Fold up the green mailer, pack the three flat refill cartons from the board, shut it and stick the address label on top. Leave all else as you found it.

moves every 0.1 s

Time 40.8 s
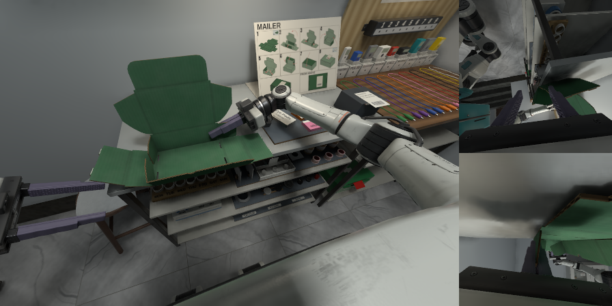C549 R484592351411534469528487405003e588562311 L429586292576550541457491590070e369535191 E482549

L532462511500500500540
L537467515500500499540
R499500497501498500500e498499502 L539475520501500499525e496487528
R499500496 L537482523501500501500
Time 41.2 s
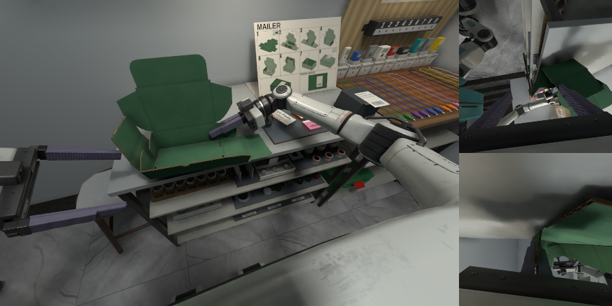C549 R484592352410534471526487404003e589562310 L445573298576550541457491590126e368531198 E482549

R500500495504496502500 L529491520502503511500
R500499498507498502500 L522500515503507522500
R501500499508500502500 L517507513505507528500
R501500499508500502500 L515514511507506529500
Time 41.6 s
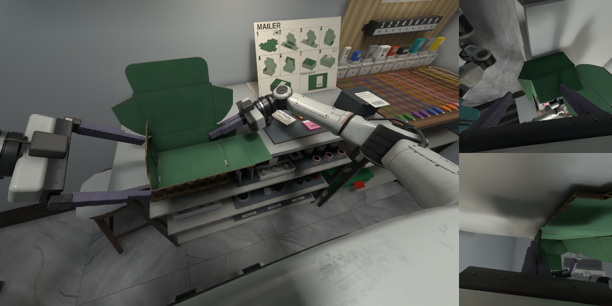C549 R484592350410534471529496404003e589562310 L454573305560570539471474592126e369520216 E482549

R500501499505500501500 L511521508507507527500
L505522509505507524500e519467536
R500500500501501500500 L497516521500504519500
L491510533496501515468
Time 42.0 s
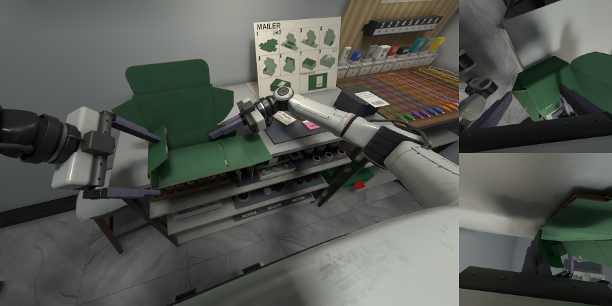C549 R485592351410534474528499404003e591563309 L455580312537585538488463592126e377506232 E482549

R499500500 L496509520493502521500
L503511500491505529460
L507510490489506531460
R500499500 L506508489488505526477e556475538
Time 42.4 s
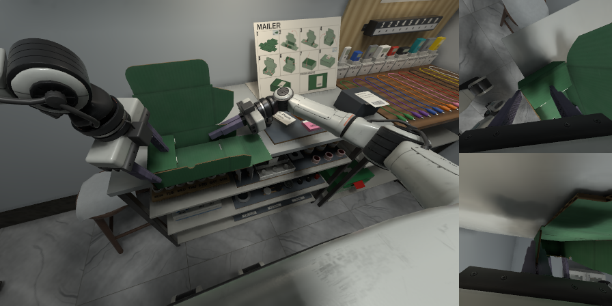C549 R484592350410534473529499404003e591563309 L456584314507596527505473596076e396493251 E482549

L504508494487504514500
L501510498486502502500
L499512499488500496500
L498513499490500496500
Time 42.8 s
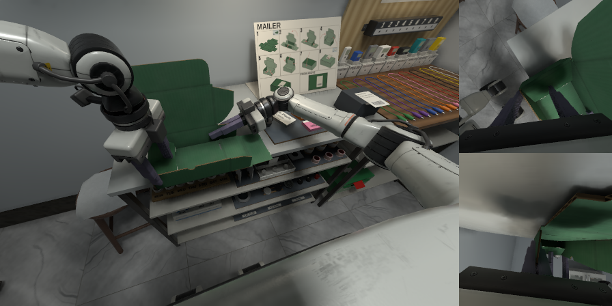C549 R484592350410534473528499404003e591563309 L457588312498600507511494599071e405494261 E482549

L495513496492504497500
L492513493495510498500
L489513489497524499500
L488511488499537499500
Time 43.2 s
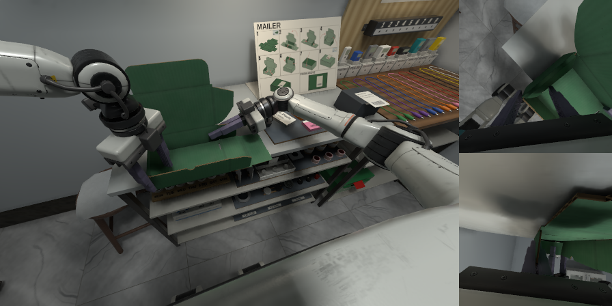C549 R484592350410534473528499404003e591563309 L453593309500600500536500593071e402500262 E482549

L485509498500545500500
L483508508500549500483
L487506517500550500500e496515505
L493504519500547500460e502512508
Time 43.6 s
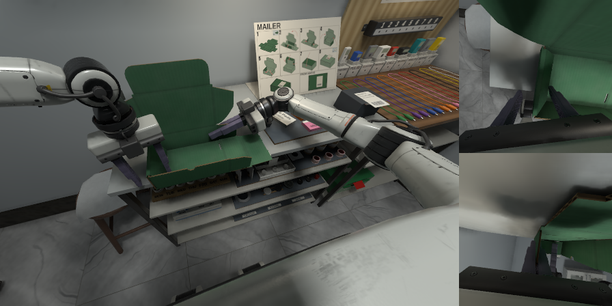C549 R484592350410534473528499404003e591563309 L448596313501600500589499546067e397507261 E482549

L499500513500530500460
L501499506500511501460
L499498501500501501464
hold
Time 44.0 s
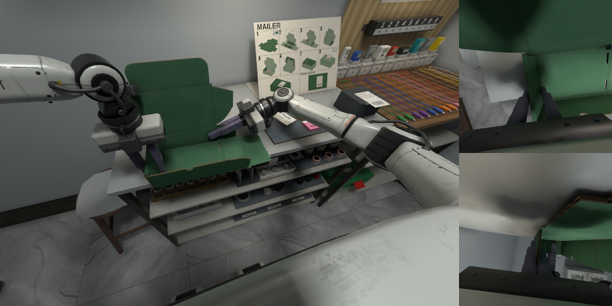C549 R484591350409533474527499404003e591563309 L448595316501600500596499528031e398509263 E482549

hold
hold
L498500499
hold
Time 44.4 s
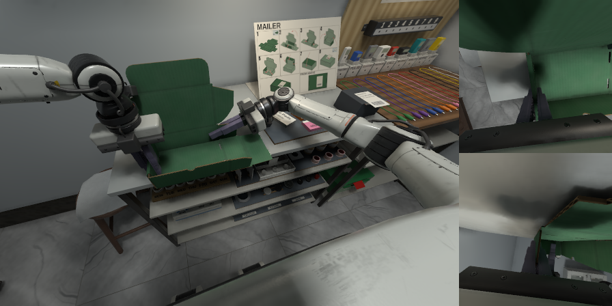C549 R485592350410534474528500404003e591563309 L448595315501600500596500528009e398509263 E482549

hold
hold
L500507501
L500515501
L500521501
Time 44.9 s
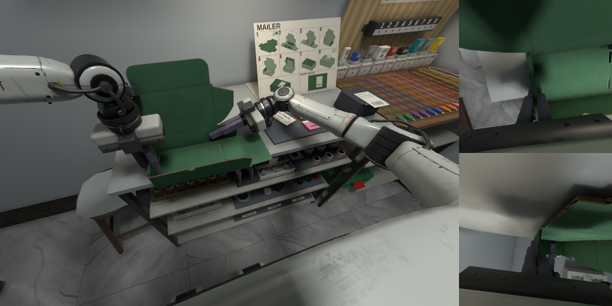C549 R485592351410535474527500404003e591563309 L448596316500600500596500528009e398509264 E482549

L500525500
L501523499
L501518498
L501508498
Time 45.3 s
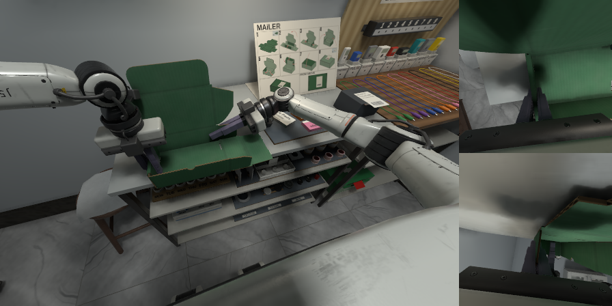C549 R485592351410535474528500404003e591563309 L448598316500600501596500528009e398510264 E482549

L501500498499499500515
L501499498
hold
hold
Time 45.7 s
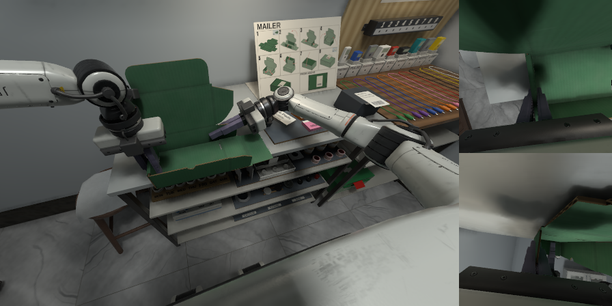C549 R485592350410535473528500404003e591563309 L448597316500600501596500529010e398509263 E482549

hold
hold
L500497500
L499482503
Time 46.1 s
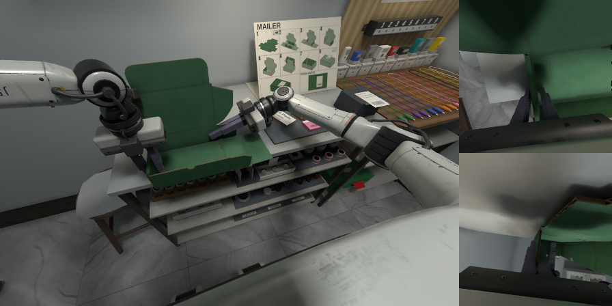C549 R484592350410535473528500404003e591563309 L448597316500600500596500529024e398509263 E482549

L498465506
L498457506
L498460506499503500476
L498476508499521500500
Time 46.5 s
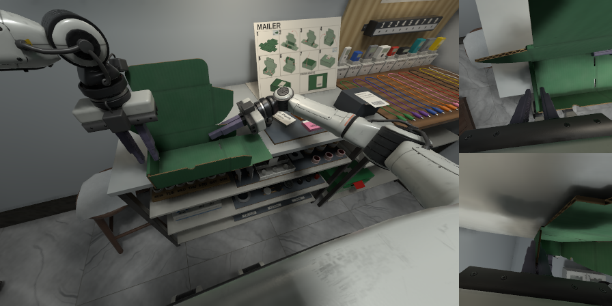C549 R484592350410534473529500404003e591563309 L447581318500600500596500527024e399503261 E482549

L499492509500540500500e503503504
L500502506500550500500e501508505
L502505502500548500500e499509504
L501509500500530500500
